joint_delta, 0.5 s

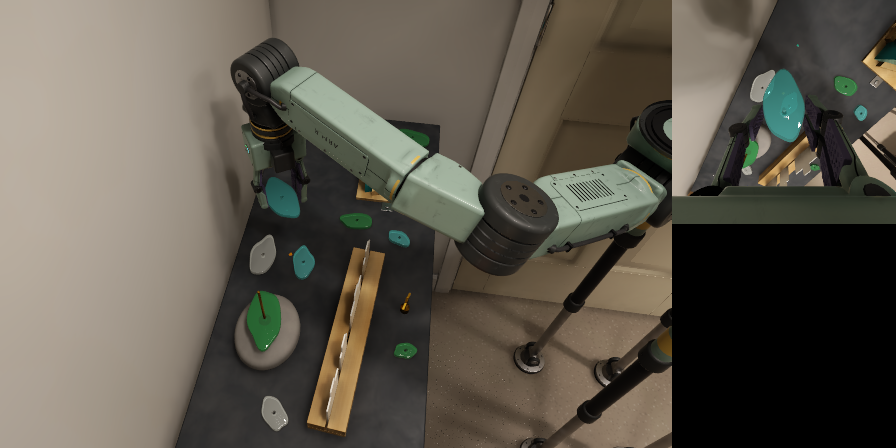R joints -45 108 86 74 73 99 27, 813 59 162, 0 0 -100, -85 -53 0, 51. Torso joints 608. Camera 634 617 840, 9 -60 -80, -99 -15 0

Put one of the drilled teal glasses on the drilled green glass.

R478500498367528539778496
